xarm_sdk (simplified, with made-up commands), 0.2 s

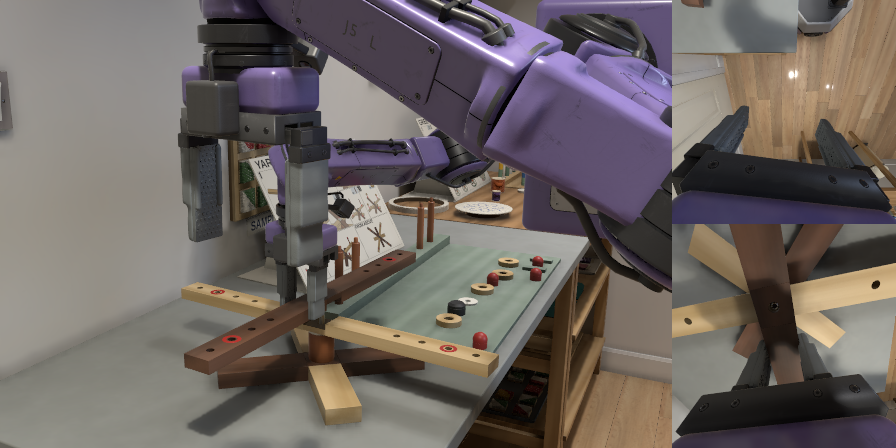R 449 85 126, 0 -1 -100, -99 12 0, 40. L 260 500 354, 0 0 -100, -98 21 0, 94. Base. Camera -23 935 490, 43 -87 -24, -90 -44 0
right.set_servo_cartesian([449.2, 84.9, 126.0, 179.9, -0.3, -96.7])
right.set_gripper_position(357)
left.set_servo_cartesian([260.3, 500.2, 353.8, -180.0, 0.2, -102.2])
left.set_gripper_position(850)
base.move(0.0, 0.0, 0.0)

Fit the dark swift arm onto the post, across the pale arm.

right.set_servo_cartesian([451.0, 87.5, 110.9, 179.9, -1.1, -96.7])
right.set_gripper_position(4)
left.set_servo_cartesian([260.3, 500.6, 353.7, -180.0, 0.2, -102.2])
